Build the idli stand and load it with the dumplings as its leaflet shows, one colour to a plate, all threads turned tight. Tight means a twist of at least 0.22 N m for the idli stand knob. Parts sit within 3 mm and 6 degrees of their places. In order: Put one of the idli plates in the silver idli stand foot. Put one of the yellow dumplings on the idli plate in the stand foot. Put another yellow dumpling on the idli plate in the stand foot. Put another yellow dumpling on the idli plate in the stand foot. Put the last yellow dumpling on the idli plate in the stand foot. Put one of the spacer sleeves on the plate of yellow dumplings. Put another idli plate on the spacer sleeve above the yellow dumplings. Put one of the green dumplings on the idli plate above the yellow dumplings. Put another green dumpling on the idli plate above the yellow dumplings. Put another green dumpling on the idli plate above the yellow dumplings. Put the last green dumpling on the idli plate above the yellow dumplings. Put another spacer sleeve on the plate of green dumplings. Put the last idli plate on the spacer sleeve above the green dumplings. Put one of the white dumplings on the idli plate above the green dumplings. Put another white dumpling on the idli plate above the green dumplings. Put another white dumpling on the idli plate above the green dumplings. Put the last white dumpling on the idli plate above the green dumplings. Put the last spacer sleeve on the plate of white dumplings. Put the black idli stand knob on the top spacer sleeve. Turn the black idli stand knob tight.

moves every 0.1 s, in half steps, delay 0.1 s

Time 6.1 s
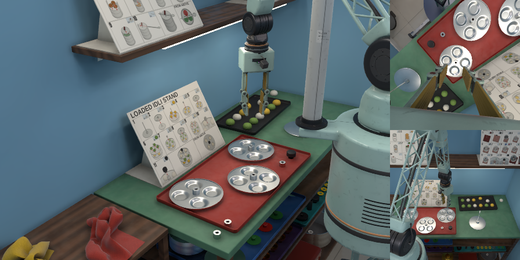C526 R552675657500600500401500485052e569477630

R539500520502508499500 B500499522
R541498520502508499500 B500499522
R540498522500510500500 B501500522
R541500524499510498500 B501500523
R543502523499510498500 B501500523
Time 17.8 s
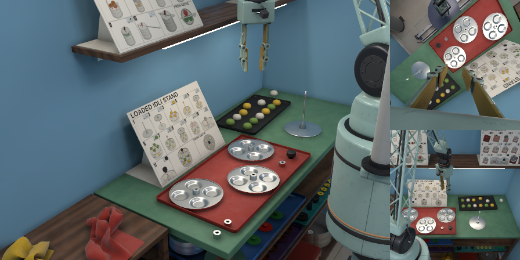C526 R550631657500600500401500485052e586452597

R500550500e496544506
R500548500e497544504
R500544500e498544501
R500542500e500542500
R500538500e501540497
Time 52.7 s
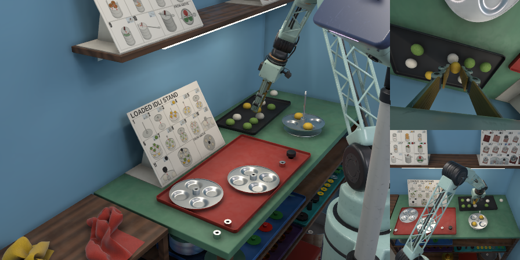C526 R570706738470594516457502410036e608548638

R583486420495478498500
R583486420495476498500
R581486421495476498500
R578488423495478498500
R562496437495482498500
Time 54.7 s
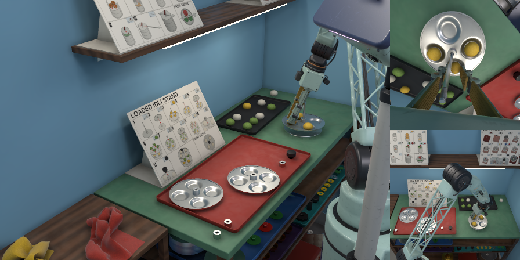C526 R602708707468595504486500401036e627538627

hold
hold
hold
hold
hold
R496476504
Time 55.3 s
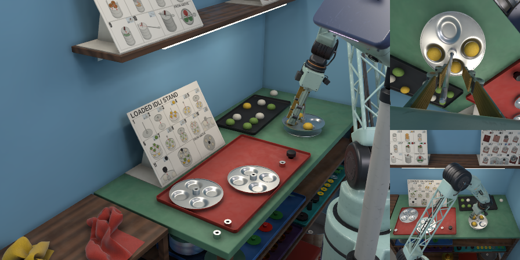C526 R602708707468595504486500401052e627538627

R489454514501502502500
R472456543501510502500
R454480577499518503500
R440500595499520503500
R438506599502520504500
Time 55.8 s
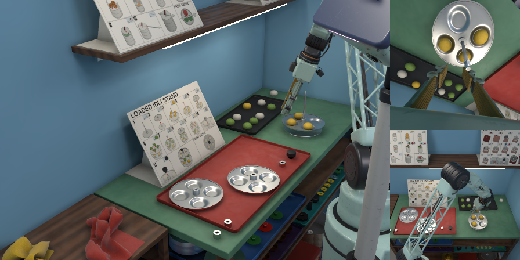C526 R595701718468594506478499402052e624538626

R438510599504522504500
R438512599504524504500
R439510600507524505500
R437510601507522505500
R438510599507522505500
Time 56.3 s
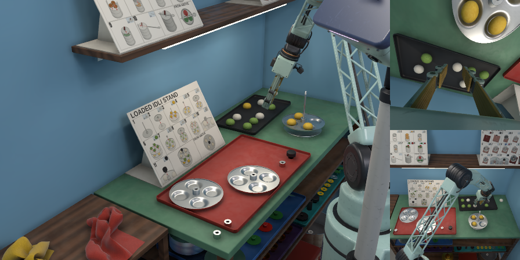C526 R579703744468594512459498409052e615549640

R438510599507522505500
R439510598507524505500
R440512595507522505500
R451516576508518503500
R463518556508514503500
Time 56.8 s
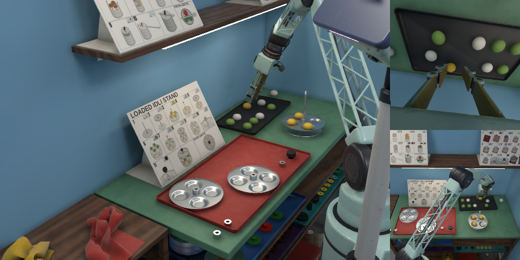C526 R563706768469593519443498418052e606562652

R480512530
R495510512
hold
hold
hold
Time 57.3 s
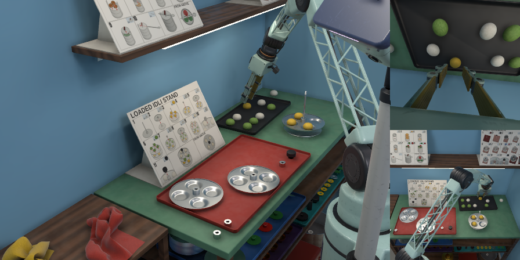C526 R560708774469592523439500420052e603567656

R499514503
R499528503
R499536503
R501528502
R501520502
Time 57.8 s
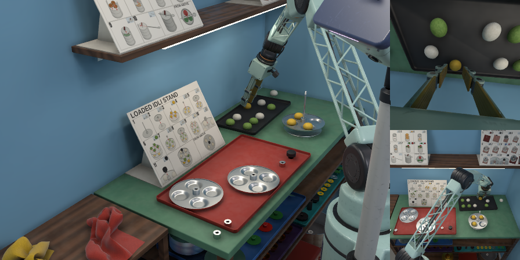C526 R560714774469592523439500420052e603569658

R501512502
R500504500
hold
R500500500
hold
R500500500500500500483
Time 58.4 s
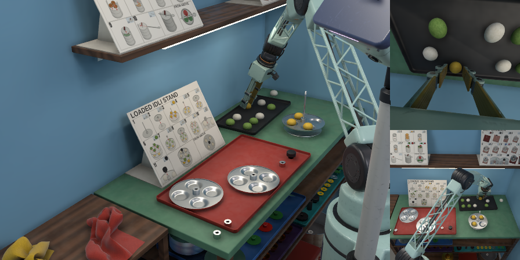C526 R560716774469592524439500421052e602571659

hold
hold
hold
hold
hold
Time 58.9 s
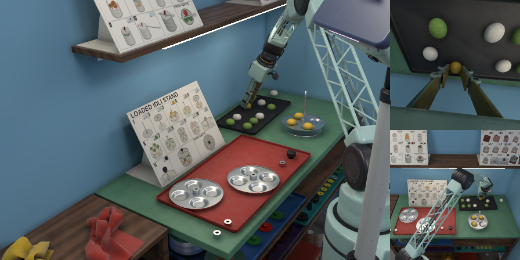C526 R560716774469592524439500420038e602571659

hold
hold
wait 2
R507478496
R519460488
R545456469
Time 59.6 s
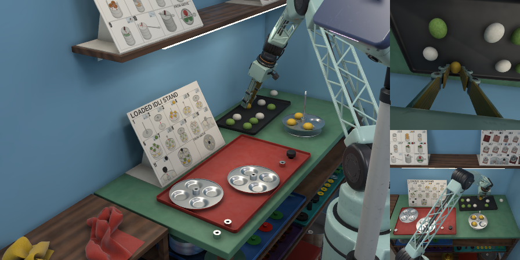C526 R560715774469592524439500420036e603570658

R567472451500498500500
R581480439498496501500
R587484438498496501500
R587490438497496499500
R587488436497496499500
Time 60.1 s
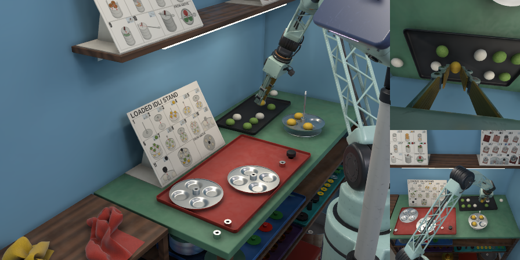C526 R578707762468591525440501420036e613557648

R587488436496496497500
R587488438495496498500
R587490438495496498500
R587490438495496498500
R587488436496496497500
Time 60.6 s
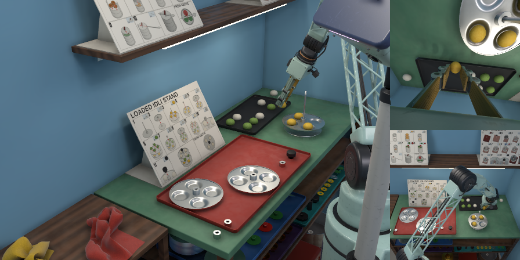C526 R601704745467591524443501418036e627547638

R586488434496496497500
R582490432497496499500
R576492428496496500500
R562494418495496498500
R545496412496496497500
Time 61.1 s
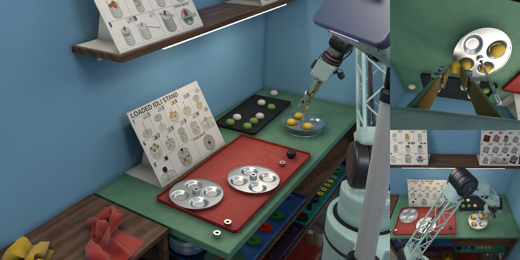C526 R623701727466591523445501417036e639539627

R527504424496496497500
R512512445
R504516471
R502510490
hold
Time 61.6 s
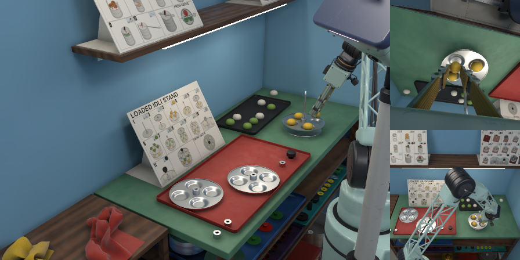C526 R630702711466591523447501415036e643534618

hold
hold
hold
R500518500
R500532500
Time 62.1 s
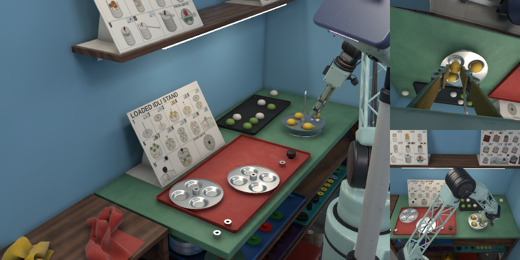C526 R630703711467592521447500415036e643534619

R498530501
R499514498
hold
hold
hold
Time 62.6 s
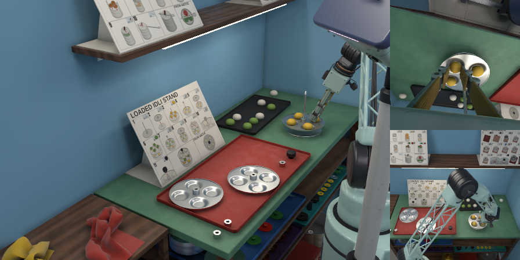C526 R630708711467592521447500415036e644537623

R500500500500500500516
hold
hold
hold
hold
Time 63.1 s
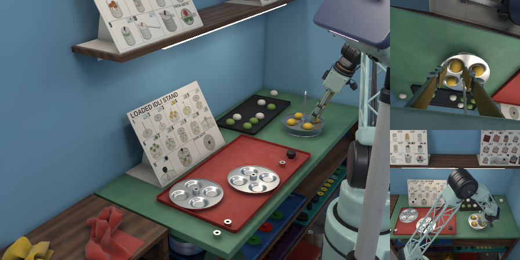C526 R630708711467592521447500415052e644537623

hold
R498476496
R492456488499502498500
R472456458497508495500
R453480429494514492500
R443496412492516488500
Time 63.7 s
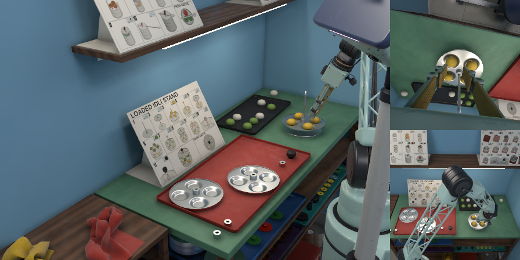C526 R626701705469593521444500417052e640532616

R443504408490516489500
R440510407490516489500
R440510407488516490500
R440510407487516491500
R443510408487516491500
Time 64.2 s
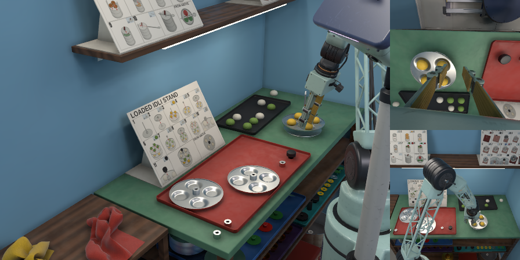C526 R611702680482597519431501428052e627523600

R440510407487516493500
R440510407487516493500
R440510407486516494500
R440508407486516494500
R442510406486516494500
